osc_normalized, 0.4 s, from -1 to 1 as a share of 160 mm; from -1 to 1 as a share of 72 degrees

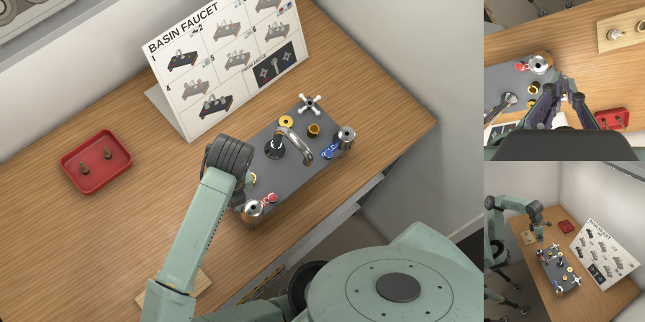R 502 7 170, 0 0 -100, 24 97 0, 9. Base. Camera 222 269 1328, 27 -28 -92, -64 -77 5

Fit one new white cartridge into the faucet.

[0.114, -0.476, -0.032, 0.000, 0.000, 0.000, 0.88, 0.000, 0.000, 0.000]
